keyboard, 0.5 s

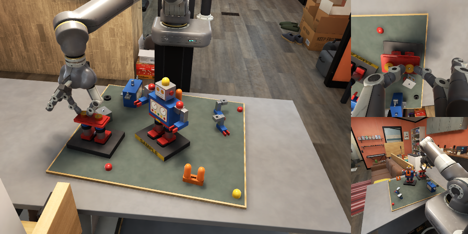R -285 590 798, -1 100 0, -97 -1 25, 20, tips 0 -22 175, 30 110 169, 0 21 178, -30 111 168. Base. Camera 752, 3 60 80, 100 -5 0

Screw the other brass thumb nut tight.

> f1 s1 z14 thumb 0 -7 0 index 0 10 -9 middle 0 5 0 ring 0 10 -7
